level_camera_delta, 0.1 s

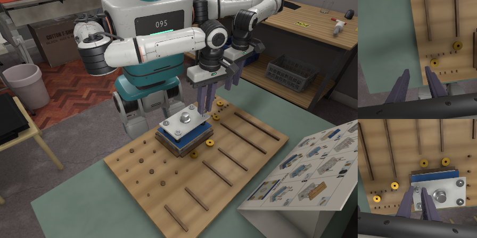R 95 487 562, 0 100 0, -89 0 -46, 20. L 228 516 752, 0 100 0, -74 0 -68, 42. Base. Camera 619, 1 69 72, 100 -1 0

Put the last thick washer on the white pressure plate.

R499509500500500500497 L500500500
